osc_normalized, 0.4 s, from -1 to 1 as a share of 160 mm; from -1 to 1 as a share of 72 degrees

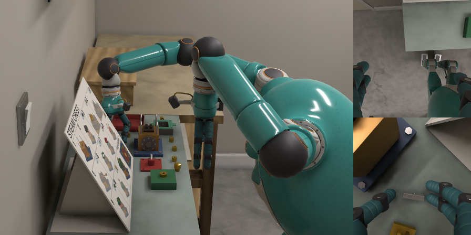R 581 -160 20, -13 20 -97, 64 76 7, 46, tips 0 -34 145, 12 29 146, -12 29 147. L 316 310 220, 0 -1 -100, 0 -100 1, 126, tips 0 75 145, 12 -74 147, -12 -74 147. Camera 350 1574 792, 2 -93 -36, -100 -4 4

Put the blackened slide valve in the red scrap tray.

[0.003, 0.000, 0.062, 0.000, 0.000, 0.000, 0.32, 0.000, 0.031, 0.001, 0.000, 0.006, 0.007, 0.000, 0.000, 0.000, 0.000, 0.000, 0.000, 0.000, 0.000, 0.000, -1.00, 0.000, 0.000, 0.000, 0.000, 0.000, 0.000, 0.000, 0.000, 0.000]
